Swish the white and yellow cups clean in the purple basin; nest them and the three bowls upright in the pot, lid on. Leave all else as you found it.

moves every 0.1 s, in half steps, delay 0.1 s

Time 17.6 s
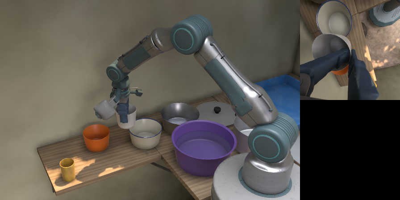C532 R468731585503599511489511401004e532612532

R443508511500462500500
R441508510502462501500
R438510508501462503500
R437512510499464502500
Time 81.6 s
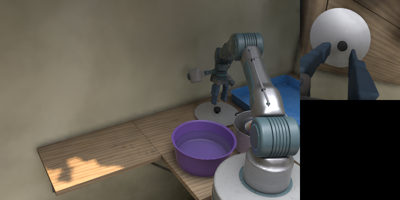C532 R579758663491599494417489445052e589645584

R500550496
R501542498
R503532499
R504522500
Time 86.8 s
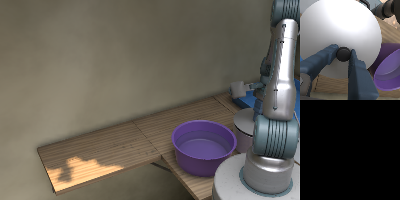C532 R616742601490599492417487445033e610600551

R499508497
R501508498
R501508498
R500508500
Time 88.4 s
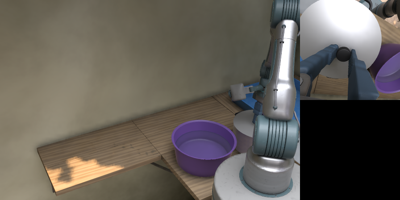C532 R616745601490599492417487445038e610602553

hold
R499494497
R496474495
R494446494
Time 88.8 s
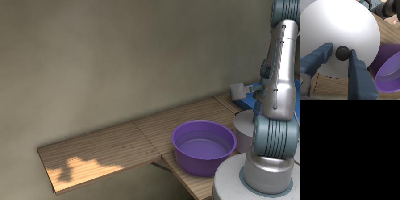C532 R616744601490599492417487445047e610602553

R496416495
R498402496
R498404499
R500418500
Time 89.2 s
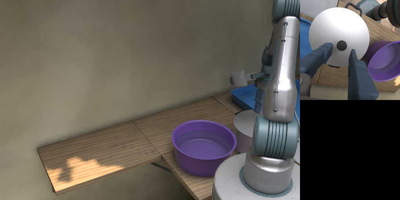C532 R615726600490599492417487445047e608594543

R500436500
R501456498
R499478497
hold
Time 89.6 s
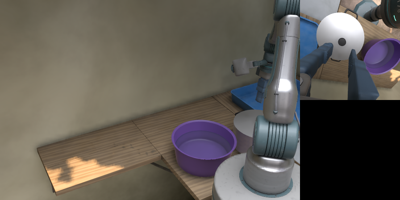C532 R615715600490599492417487445047e606589535

hold
R499498497
hold
hold
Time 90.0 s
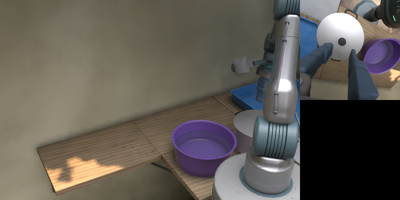C532 R615714600490599492417487445047e606589535

hold
R499498497
hold
hold
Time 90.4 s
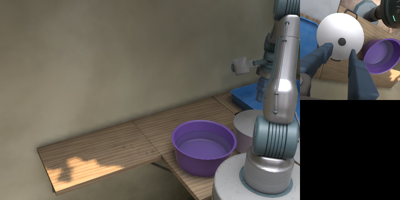C532 R615714600490599492417487445047e606589535

hold
hold
hold
hold
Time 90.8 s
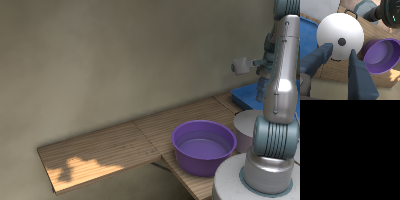C532 R615714600490599492417487445047e606589535

hold
hold
hold
hold
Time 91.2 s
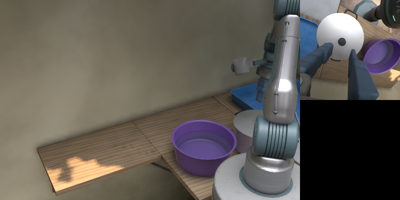C532 R615714600490599492417487445047e606589535

hold
hold
hold
hold
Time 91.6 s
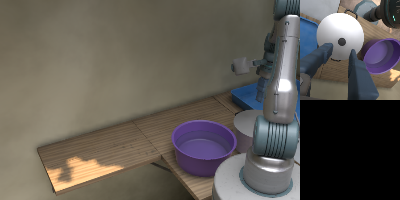C532 R615714600490599492417487445047e606589535

done
